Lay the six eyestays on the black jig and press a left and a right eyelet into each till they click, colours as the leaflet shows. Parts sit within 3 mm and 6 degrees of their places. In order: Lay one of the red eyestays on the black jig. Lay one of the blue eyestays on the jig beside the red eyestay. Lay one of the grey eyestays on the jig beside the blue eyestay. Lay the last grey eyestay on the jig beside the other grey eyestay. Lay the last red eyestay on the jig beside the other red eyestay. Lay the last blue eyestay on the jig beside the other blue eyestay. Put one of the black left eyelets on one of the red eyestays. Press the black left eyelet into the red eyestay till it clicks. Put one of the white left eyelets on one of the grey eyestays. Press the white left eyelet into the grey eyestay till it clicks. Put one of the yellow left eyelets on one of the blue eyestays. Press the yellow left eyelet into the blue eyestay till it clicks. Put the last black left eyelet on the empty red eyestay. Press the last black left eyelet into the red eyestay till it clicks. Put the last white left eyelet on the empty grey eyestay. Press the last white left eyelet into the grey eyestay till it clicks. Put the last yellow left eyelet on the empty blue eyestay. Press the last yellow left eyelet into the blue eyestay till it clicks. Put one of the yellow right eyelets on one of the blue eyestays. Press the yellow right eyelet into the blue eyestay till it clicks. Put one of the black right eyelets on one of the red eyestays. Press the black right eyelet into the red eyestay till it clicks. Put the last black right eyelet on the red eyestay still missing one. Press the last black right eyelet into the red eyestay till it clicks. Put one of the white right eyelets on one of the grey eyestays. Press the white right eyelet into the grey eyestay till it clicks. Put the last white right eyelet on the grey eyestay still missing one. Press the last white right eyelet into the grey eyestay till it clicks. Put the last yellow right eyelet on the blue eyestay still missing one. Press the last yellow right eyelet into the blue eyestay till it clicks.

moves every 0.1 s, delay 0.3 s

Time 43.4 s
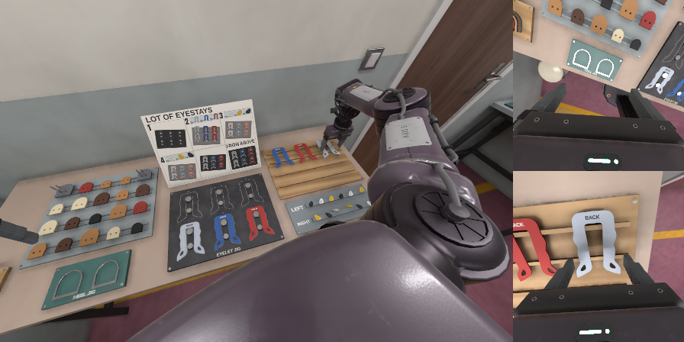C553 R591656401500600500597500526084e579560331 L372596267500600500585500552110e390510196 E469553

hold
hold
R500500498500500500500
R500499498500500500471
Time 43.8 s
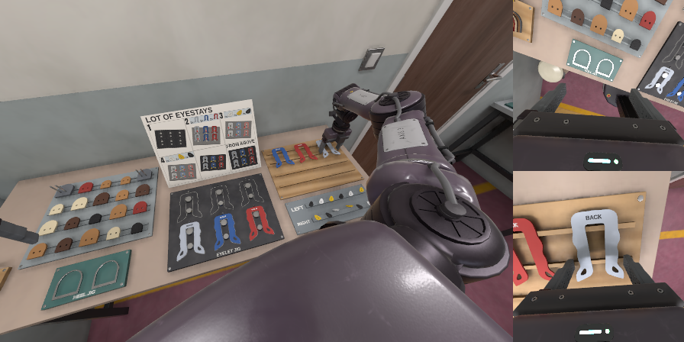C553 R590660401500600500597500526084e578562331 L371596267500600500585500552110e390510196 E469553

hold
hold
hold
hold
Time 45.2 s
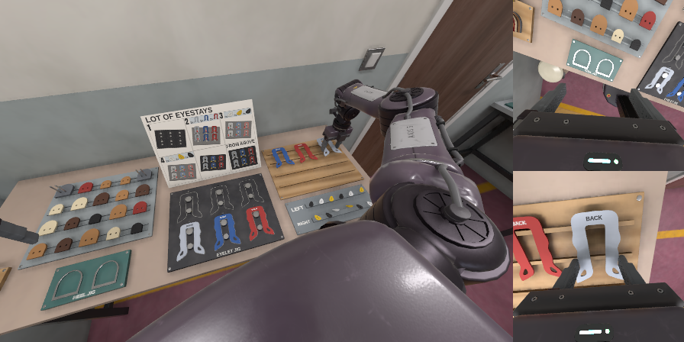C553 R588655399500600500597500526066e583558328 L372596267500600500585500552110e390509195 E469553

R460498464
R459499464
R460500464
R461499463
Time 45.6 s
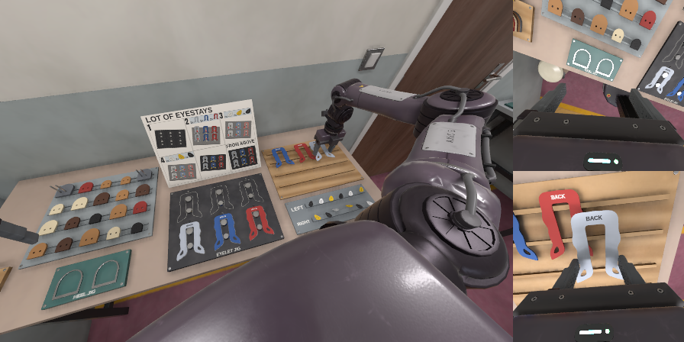C553 R574651386500600501597500526066e596555320 L371596268500600500585500552110e390510196 E469553

R461499463
R459499465e493497507 Le500500504
R458500468
R456499472
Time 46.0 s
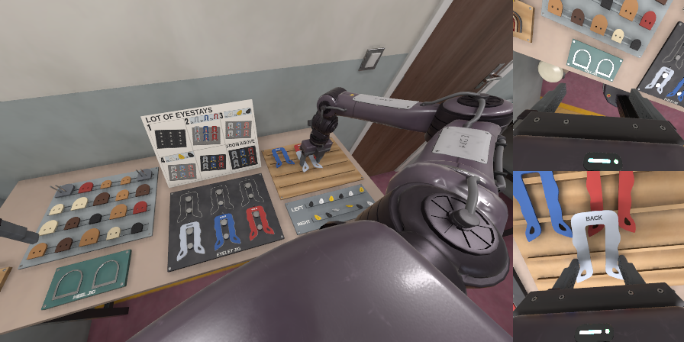C553 R556650370500600501597500526066e600555316 L371597268500600500585500552110e390509196 E469553

R454500474
R452499479
R451499481e464497525 Le500500502
R450499482
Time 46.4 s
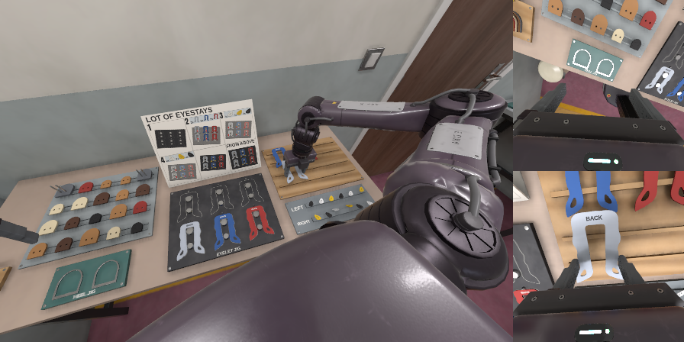C553 R537650356500600500597500526066e596555320 L371596268500600500585500552110e390509196 E469553

R450499483
R451499483
R451499483
R451499483e451502515
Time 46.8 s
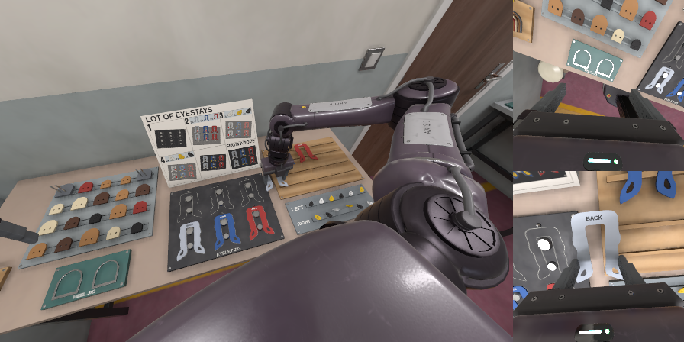C553 R515650347500600500597500526066e581554330 L372596268500600500585500552110e390509196 E469553

R451499483e450500511
R451499483
R451499483
R451499483e447498499
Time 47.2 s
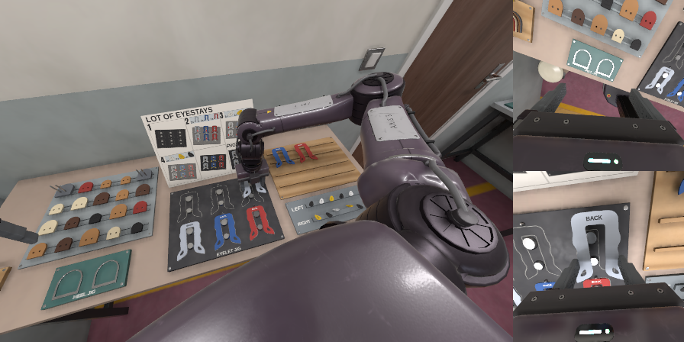C553 R493650340500600500597500526066e561555337 L372596268500600500585500552110e390509196 E469553

R451499483e446492495
R451500483e446491490
R452500484e448494486
R453500484e450498482
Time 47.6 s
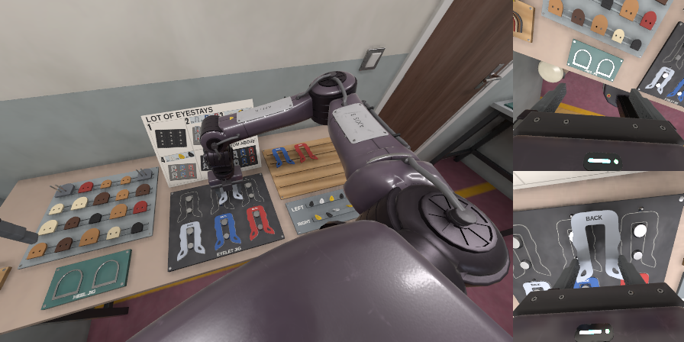C553 R471651333500600500597500526066e539555339 L372597267500600500585500552110e391509196 E469553

R454502485e453504479
R462507487e461511480
R471510489
R483512493
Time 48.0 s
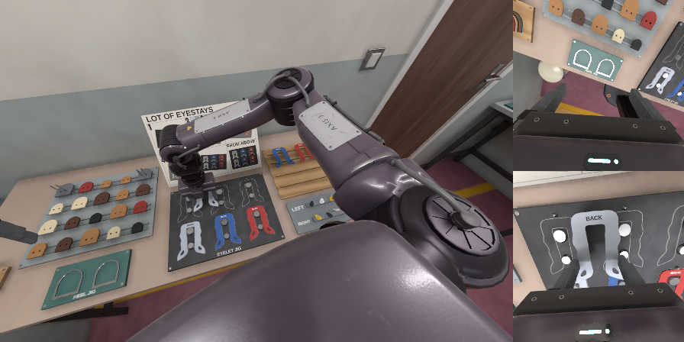C553 R448651325500600500597500526066e516552333 L372596267500600500585500552110e391509196 E469553

R493510497
R500506499
hold
hold
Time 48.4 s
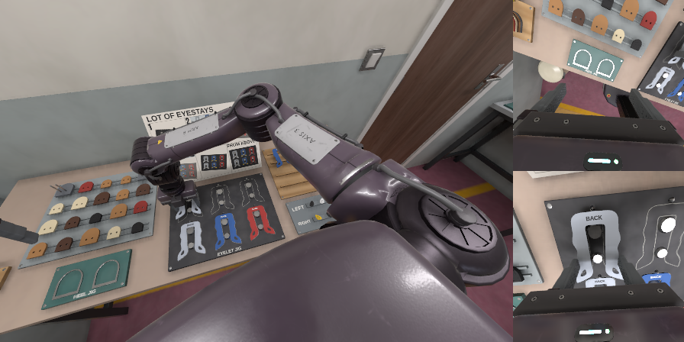C553 R435655321500600500597500526066e503556326 L372596268500600500585500552110e391509196 E469553

R501499499
hold
hold
R503500500
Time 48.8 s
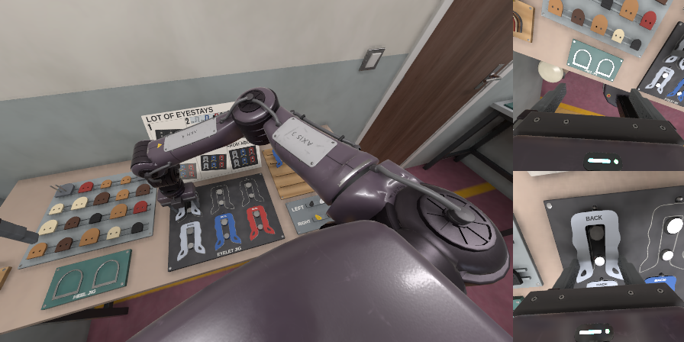C553 R434657321500600500597500526066e502557325 L372596268500600500585500552110e391509196 E469553

R504500501
hold
hold
hold
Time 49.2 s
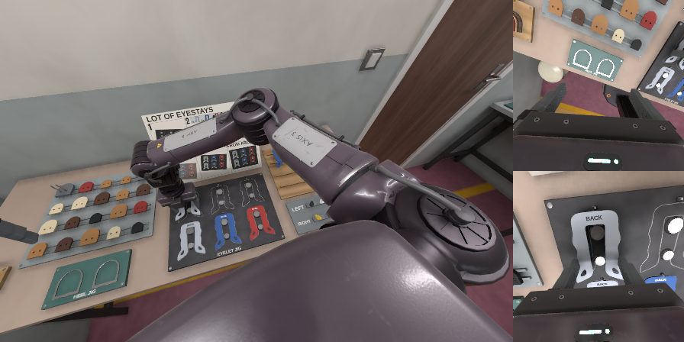C553 R434657321500600500597500526066e502557325 L372596268500600500585500552110e391509196 E469553

R501502499
R501506499
R502507499
R502506499
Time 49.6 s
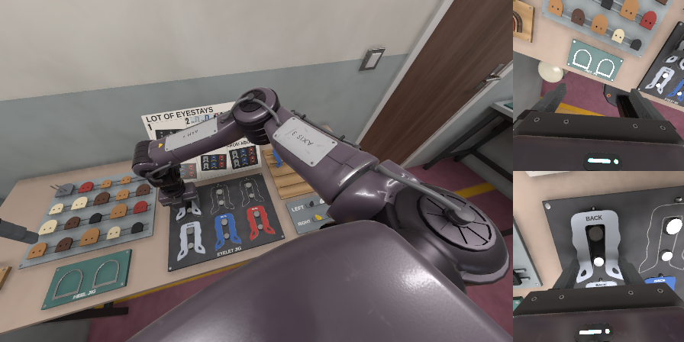C553 R434657321500600500597500526066e503557325 L372596268500600500585500552110e391509196 E469553

R502505500
R502504500
hold
hold
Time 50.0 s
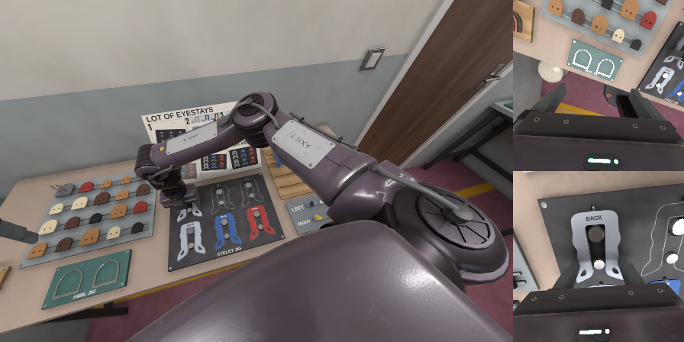C553 R435660321500600500597500526066e502559325 L372596268500600500585500552110e391509196 E469553

hold
hold
R501500499500500500510
hold
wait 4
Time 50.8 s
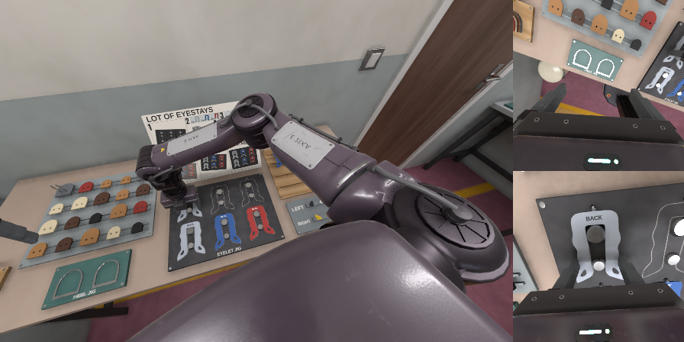C553 R434661321500600500597500526066e502560325 L372596268500600500585500552110e391509196 E469553

hold
hold
R502493500
R503485501500500500507
R511479503
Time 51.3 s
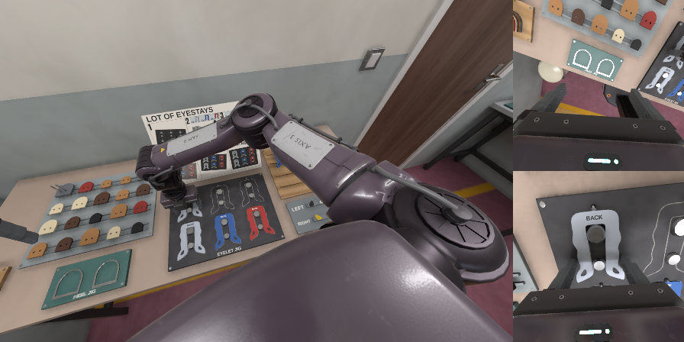C553 R434661321500600500597500526076e502560325 L372596268500600500585500552110e391509196 E469553

R523477506
R536482511
R546490514
R550496515e543491518
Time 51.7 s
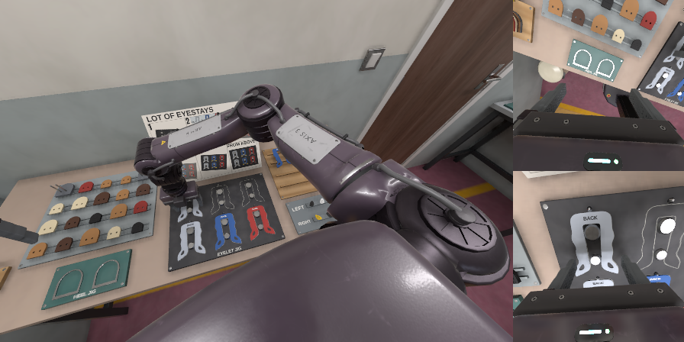C553 R438654322500600500597500526076e505557327 L372596268500600500585500552110e391509196 E469553

R550498515
R550499515
R551500515
R550499516
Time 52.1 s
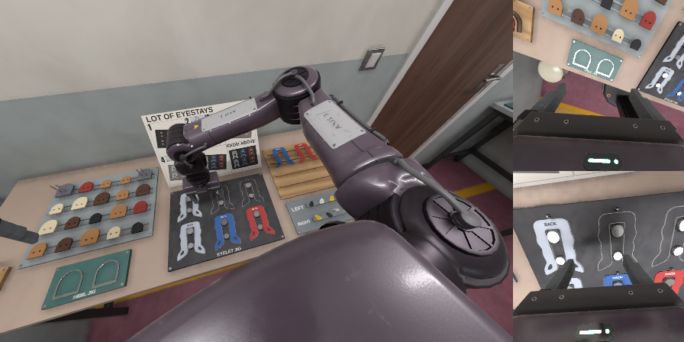C553 R457650328499600500597501526083e522552335 L372596268500600500585500552110e391509196 E469553

R550500516
R551500516e545494498
R551500515
R551500515
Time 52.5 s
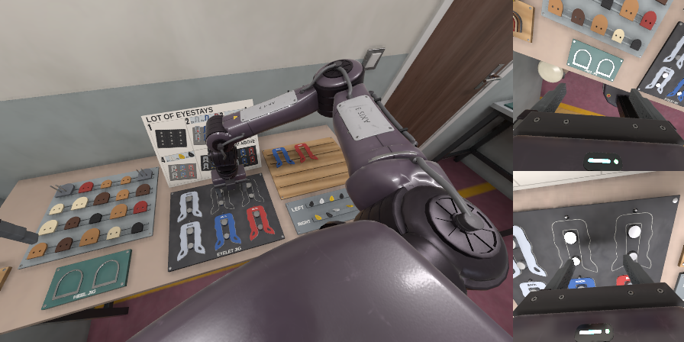C553 R479650335500600500597500526083e544550339 L372597267500600500585500552110e391509196 E469553

R550500515
R550499516
R550499516
R550499515
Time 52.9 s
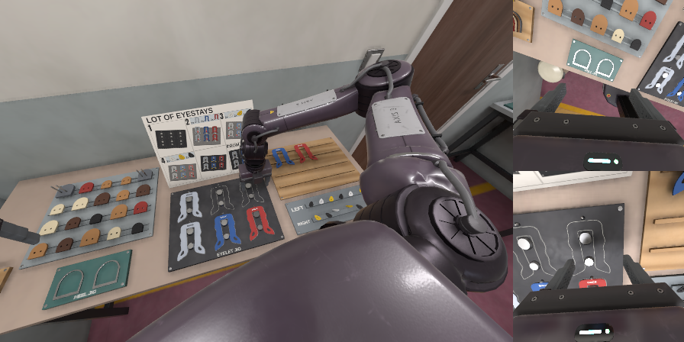C553 R501651343500600500597500526083e565549337 L372597267500600500585500552110e390510196 E469553

R550500516
R548500518
R546499522
R542499529
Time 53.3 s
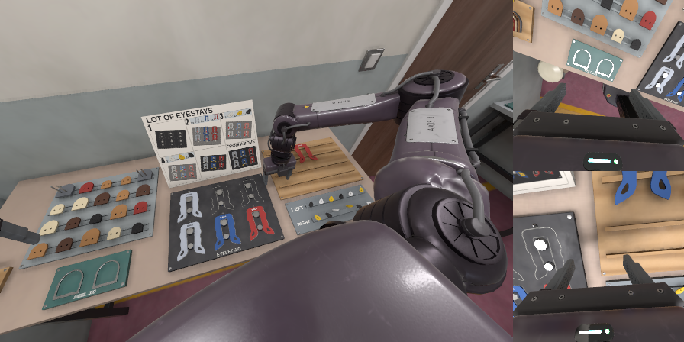C553 R523651350500600500597500526083e584550328 L372597268500600500585500552110e390510196 E469553

R536499535
R530500540e493497505
R527500543e486493511
R525499544e483499514
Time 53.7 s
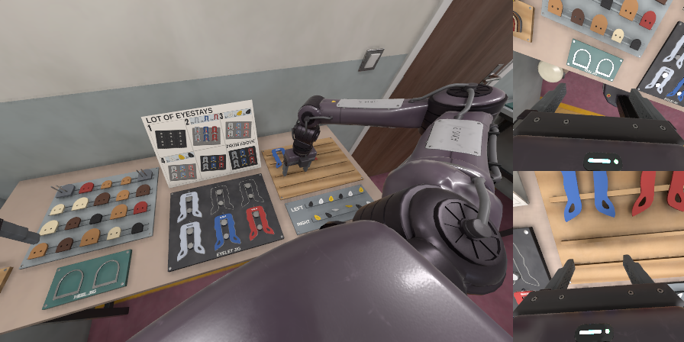C553 R542651362499600500597501526083e595552320 L371597268500600500585500552110e390510196 E469553

R523500542e481504515
R520505534
R516508527
R510509516
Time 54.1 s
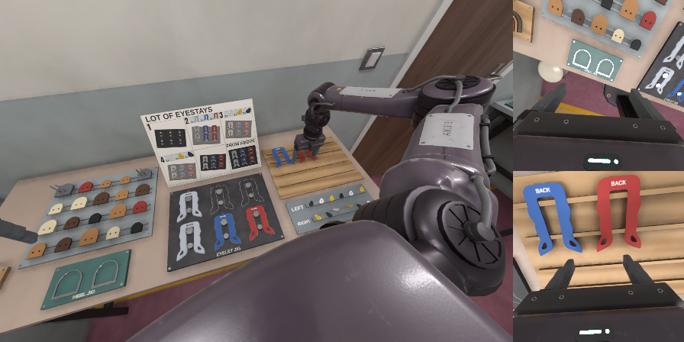C553 R555650381500600499597501526083e592551323 L371596268500600500585500552110e390509196 E469553

R505509508
R502505502
hold
hold
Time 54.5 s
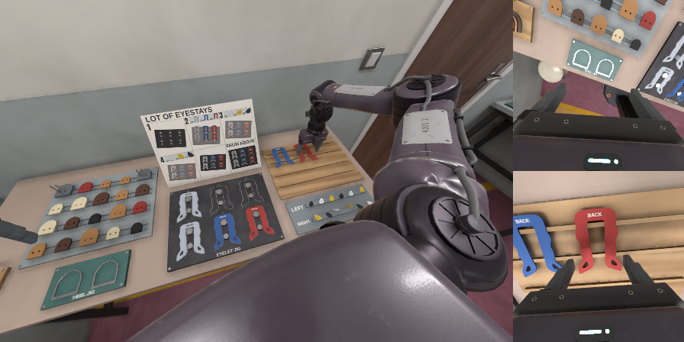C553 R560654392500600499596500526083e584552328 L372596267500600500585500552110e390509196 E469553

hold
hold
R499499499
R498499498
hold
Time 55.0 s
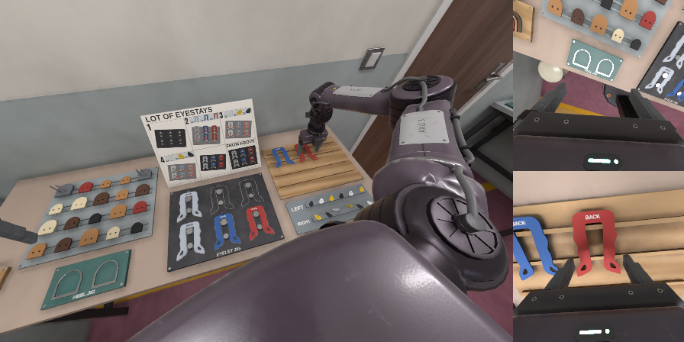C553 R561655393500600500597500526083e583553329 L372596267500600500585500552110e390509196 E469553

hold
R500498499
hold
R499502499
R499507498
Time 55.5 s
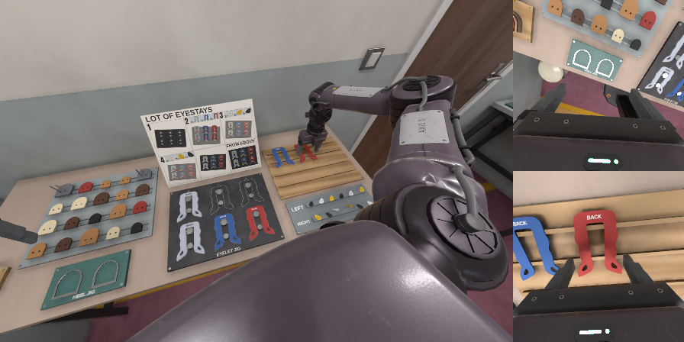C553 R560655392500600500597500526083e583553329 L372596267500600500585500552110e390509196 E469553

R500509498
R500508499
R500505499
hold
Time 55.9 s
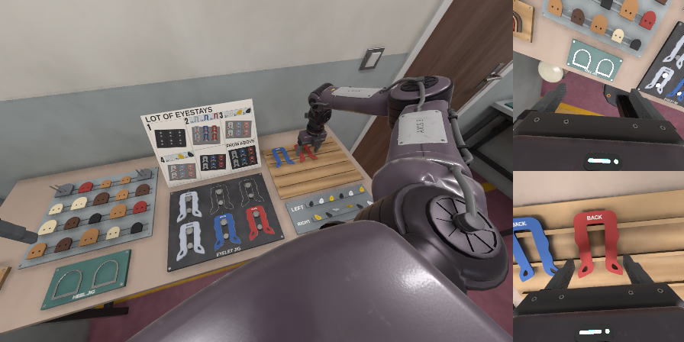C553 R560657393500600500597500526083e583554329 L372596268500600500585500552110e390509196 E469553

hold
hold
R500499499500500500471
hold
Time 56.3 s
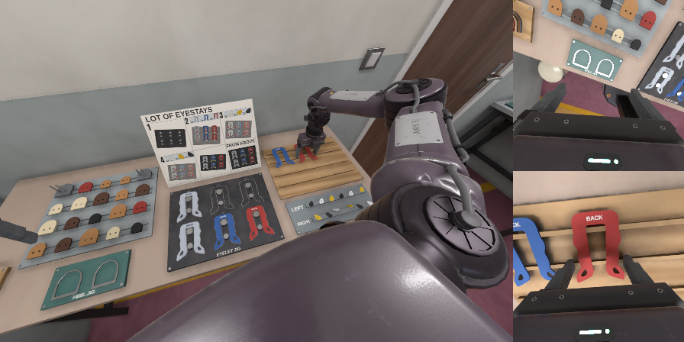C553 R560660392500600500597500526083e582555330 L372596267500600500585500552110e390509196 E469553

hold
R500499498
hold
hold
hold
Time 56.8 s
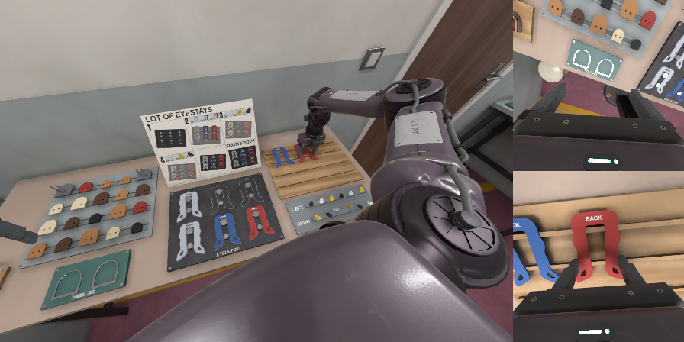C553 R560660393500600500597500526067e582555330 L372596267500600500585500552110e390509196 E469553

hold
R500492499
R499485497e503499498
R495480489
R490480478
R483484468
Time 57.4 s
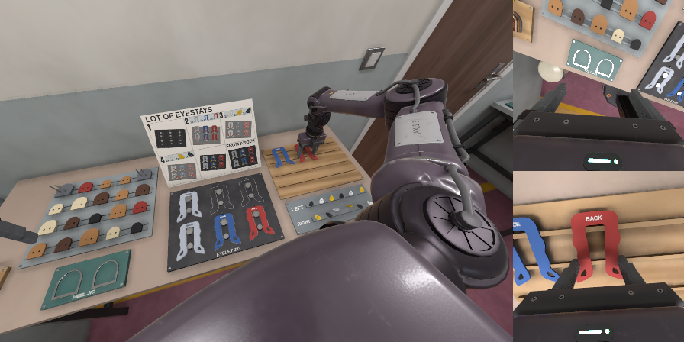C553 R560659392500600500597500526066e582554329 L372596267500600500585500552110e390509196 E469553

R478490459
R477496455
R475498456
R473500456
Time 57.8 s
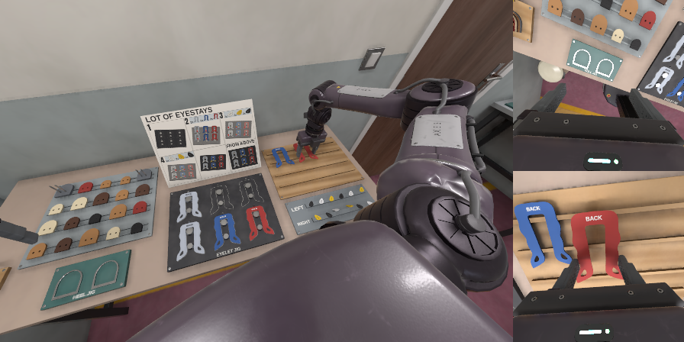C553 R555651384500600500597500526066e590553324 L372596267500600500585500552110e390509196 E469553

R471500459
R466499464
R461499468e483496513
R456499473e475494520
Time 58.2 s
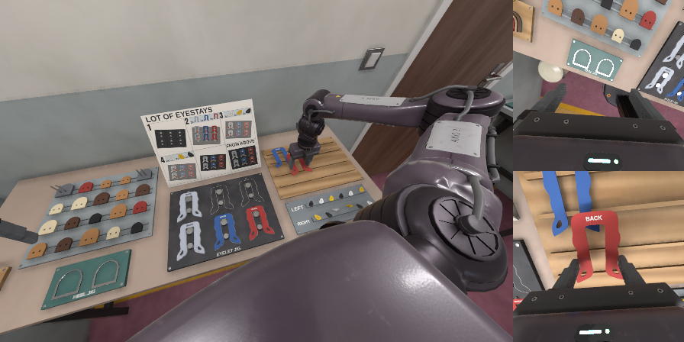C553 R544650365500600500597500526066e596554320 L371596268500600500585500552110e390509196 E469553

R454499478e467493523
R454500479
R454500480
R455501481
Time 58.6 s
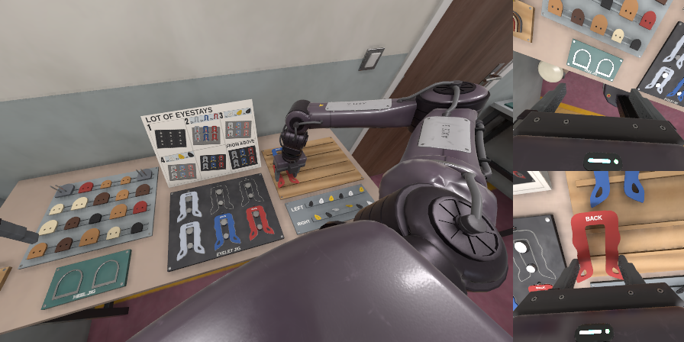C553 R527650351500600500597500526066e590553325 L371596268500600500585500552110e390509196 E469553

R458503482
R465507484
R472510488
R484512493e479503505
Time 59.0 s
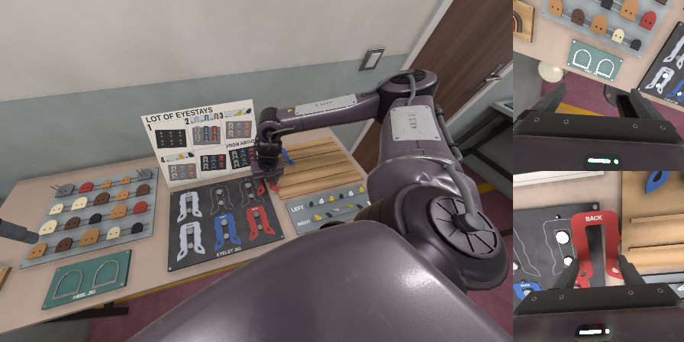C553 R507651342500600500597500526066e574552334 L372597268500600500585500552110e390509196 E469553

R493511497
hold
R501501499
hold
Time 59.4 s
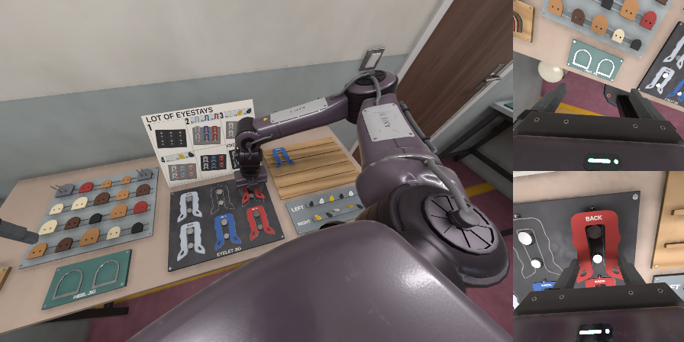C553 R494655337500600500597500526066e561554338 L372597268500600500585500552110e391509196 E469553

hold
hold
hold
R502500500
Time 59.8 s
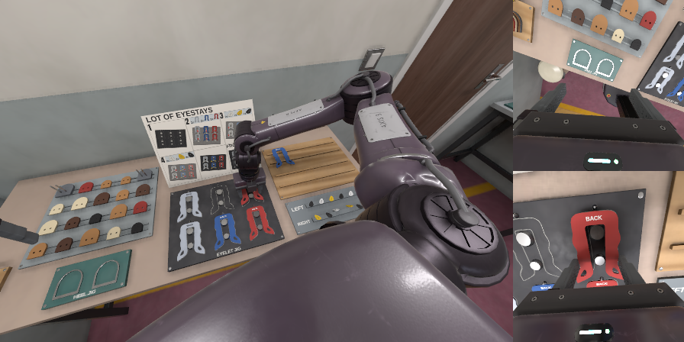C553 R493657337500600500597500526066e560555338 L372597268500600500585500552110e390509196 E469553

R503500500
hold
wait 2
R501503500
R501506500
